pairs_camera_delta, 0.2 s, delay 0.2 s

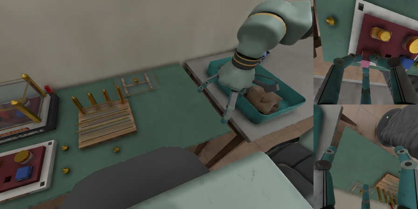R 224 -14 470, 0 62 78, -94 27 -21, 142, tips 0 -82 147, 71 41 147, -71 41 147. L -654 268 456, 1 60 80, 46 -71 53, 19, tips 0 18 146, 15 -8 146, -15 -8 145. Base. Camera 635, 0 -62 -79

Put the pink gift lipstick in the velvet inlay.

R: position x=+0 y=+0 z=+0 thumb thumb_x=+0 thumb_y=+0 thumb_z=+0 index index_x=+0 index_y=+0 index_z=+0 middle middle_x=+0 middle_y=+0 middle_z=+0 | L: position x=+0 y=+8 z=+10 grip=-15 thumb thumb_x=+0 thumb_y=-10 thumb_z=-5 index index_x=-9 index_y=+9 index_z=-6 middle middle_x=+8 middle_y=+6 middle_z=-4 | base forward=+0 left=+0 turn_left=+0.0
